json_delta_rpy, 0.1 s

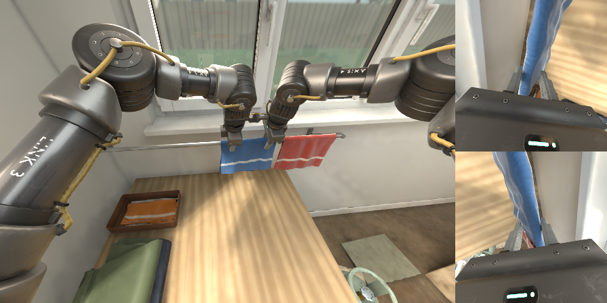R 659 -128 377, 37 6 -93, 92 14 38, 36. L 639 13 375, 37 5 -93, -91 -14 -38, 35. Base. Head 3 39. Camera 136 5 744, 78 4 -63, 5 -100 0

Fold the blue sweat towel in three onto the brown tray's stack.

{"right": {"position": {"x": 0.7, "y": 0.3, "z": -2.8}, "grip": 0.32}, "left": {"position": {"x": 0.4, "y": 0.1, "z": -2.6}}}
